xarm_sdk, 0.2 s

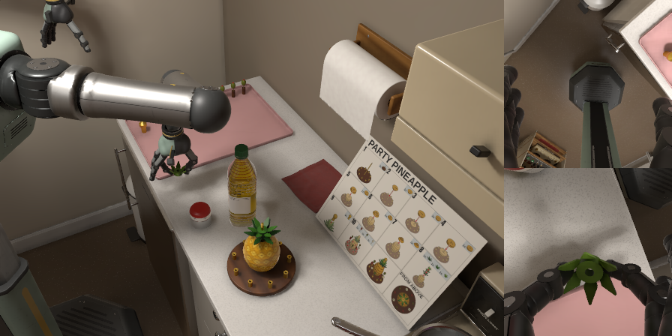R 331 -377 101, 3 1 -100, -40 92 0, 28, tips 0 -23 145, 23 78 145, 0 22 146, -23 77 145. L 570 124 309, 0 0 -100, 0 -100 0, 126, tips 0 76 145, 23 -74 147, 0 -74 147, -23 -74 147. Base. Camera -616 -944 1113, 69 24 -68, 33 -94 0
right.set_servo_cartesian([331.1, -376.9, 101.0, 180.0, 2.1, -156.7])
right.set_gripper_position(186)
right.move_thumb(0.0, -23.5, 144.5)
right.move_index(23.0, 78.1, 145.2)
right.move_middle(0.0, 21.7, 145.9)
right.move_ring(-23.0, 77.1, 144.9)
left.set_servo_cartesian([569.8, 124.1, 308.7, -179.9, 0.1, 0.0])
left.set_gripper_position(850)
left.move_thumb(0.0, 75.7, 144.9)
left.move_index(23.0, -74.1, 146.5)
left.move_middle(0.0, -74.1, 146.5)
left.move_ring(-23.0, -74.1, 146.5)
base.move(0.0, 0.0, 0.0)

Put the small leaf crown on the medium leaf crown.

right.set_servo_cartesian([294.1, -414.9, 107.5, 179.4, 1.0, -162.0])
right.set_gripper_position(85)
right.move_thumb(0.0, -15.6, 142.3)
right.move_index(23.0, 78.5, 144.9)
right.move_middle(0.0, 10.7, 142.1)
right.move_ring(-23.0, 77.2, 144.8)
left.set_servo_cartesian([569.8, 124.2, 308.7, -179.9, 0.1, 0.0])
base.move(-0.1, -0.1, 0.0)
